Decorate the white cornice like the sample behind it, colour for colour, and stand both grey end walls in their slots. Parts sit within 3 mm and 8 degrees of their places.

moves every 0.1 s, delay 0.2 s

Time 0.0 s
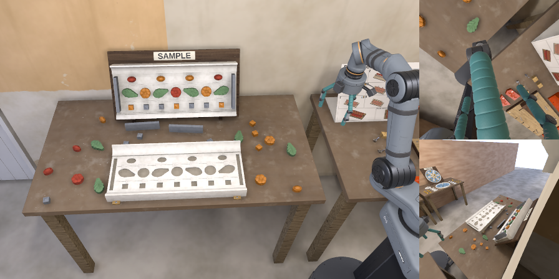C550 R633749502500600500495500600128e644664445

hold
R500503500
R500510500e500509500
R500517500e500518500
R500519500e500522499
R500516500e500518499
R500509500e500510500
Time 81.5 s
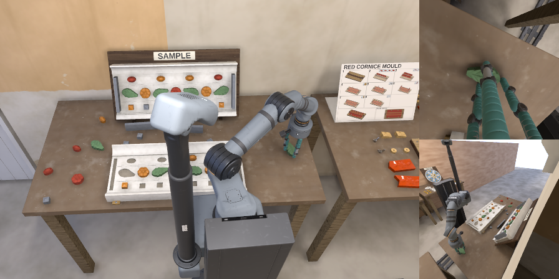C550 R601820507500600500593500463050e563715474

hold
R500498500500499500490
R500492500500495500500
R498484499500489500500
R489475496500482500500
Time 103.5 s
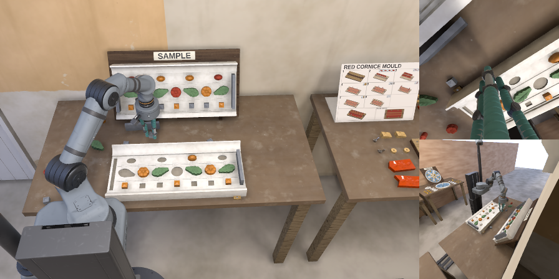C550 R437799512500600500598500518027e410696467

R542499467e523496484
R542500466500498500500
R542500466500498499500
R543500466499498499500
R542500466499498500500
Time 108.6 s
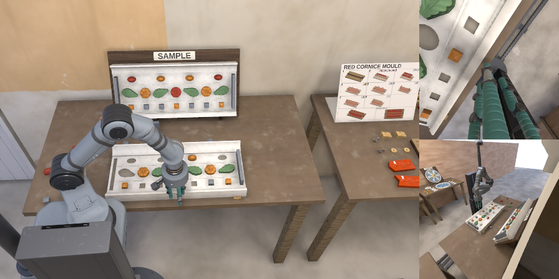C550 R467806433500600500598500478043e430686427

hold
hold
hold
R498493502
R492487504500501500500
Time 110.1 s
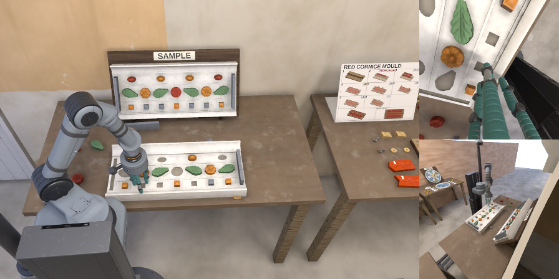C550 R426806449500600500594500466043e406679432

R449500522
R449500523501501501500
R449500523501502501500
R449500522
R448500523500501501500
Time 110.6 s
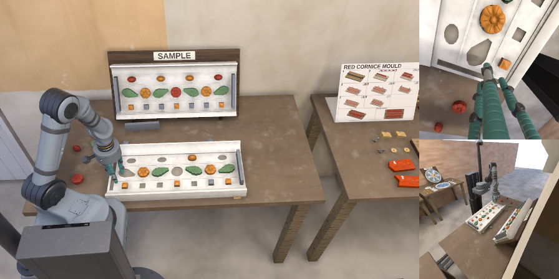C550 R398806462500600499593500464043e387679437

R448500523
R449500523501502501500
R449500523
R449500524501501501500
R449500524e471514505
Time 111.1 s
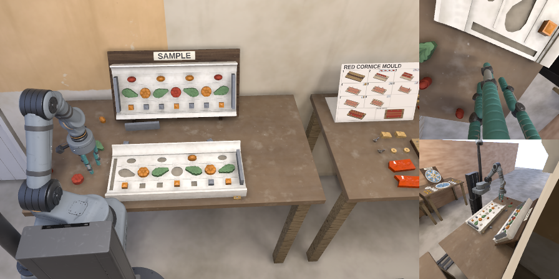C550 R370806473501600499592499462043e369682441

R448500524500501501500e472513506
R448500523501502501500e472515510
R450500524
R451500523501501501500
R457502520500501501500
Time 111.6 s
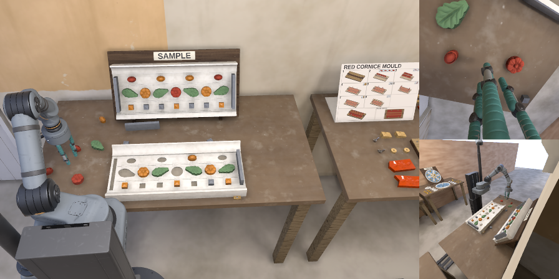C550 R342806486501600499592499460043e353689445

R464504517
R480508511501501501500
R494511504
R500508501
R501503501
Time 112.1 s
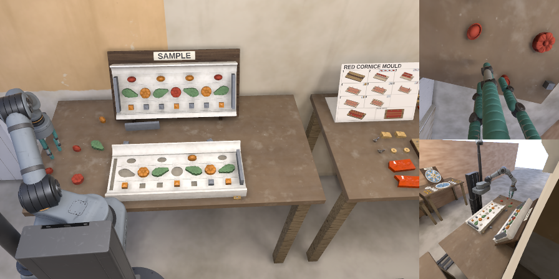C550 R324808494501600499591499458043e341697451

hold
hold
R503493501
R509486503500501500500
R522483506500502500500
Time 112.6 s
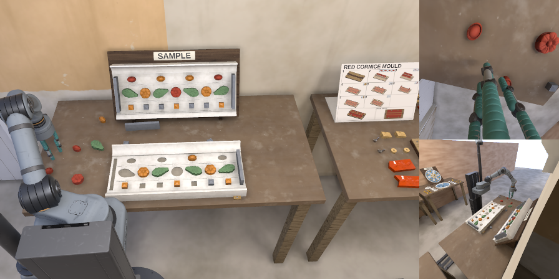C550 R324809494500600500591500458043e341698452

R534485509500502500500
R545489511499502500500
R550494512499502500500
R552498513500502500500
R552500513500502500500
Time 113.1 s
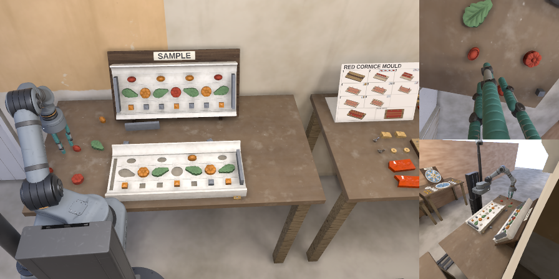C550 R341802498500600500589500455043e350692452

R552500513
R552500513500502499500e529502511
R552500513500502499500e529504511
R551500512500502500500e530505511
R552500513500502500500e531505512
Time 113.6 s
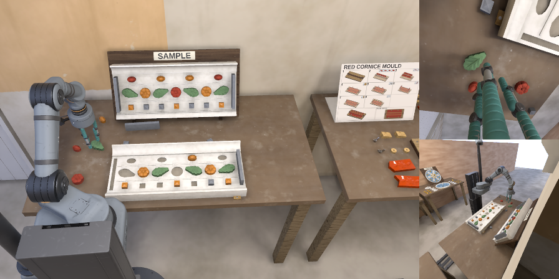C550 R369802505500600500588500452043e367691458

R552501513500502500500e532505513
R552501513500502499500
R552500513500502499500
R551500513
R551501513500502500500
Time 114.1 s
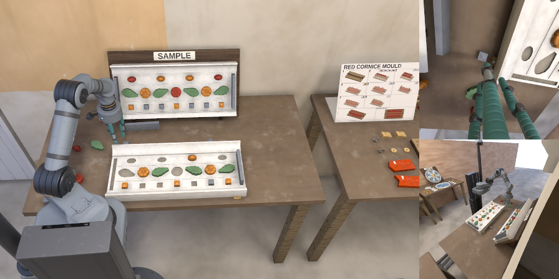C550 R398802512500600499586500449043e384693465

R552500513
R552500513501502500500
R552500513501502500500
R552500513501502500500
R552500514
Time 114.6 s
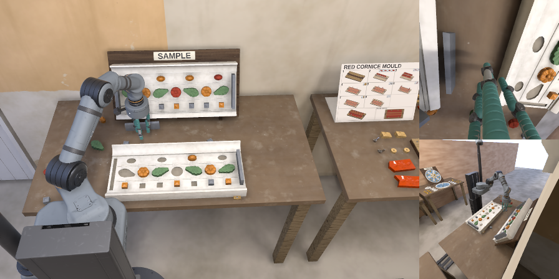C550 R426802519499600499584500446043e403698472

R552501513500502499500
R551503513500502499500
R549506513501502500500
R542511511501502500500
R532515508501502500500
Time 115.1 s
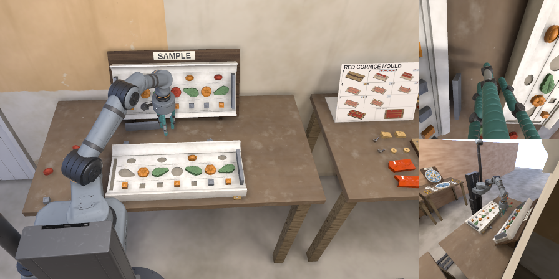C550 R454803526500600499583499443043e424706479

R517515505
R506513502
R500508501
hold
hold
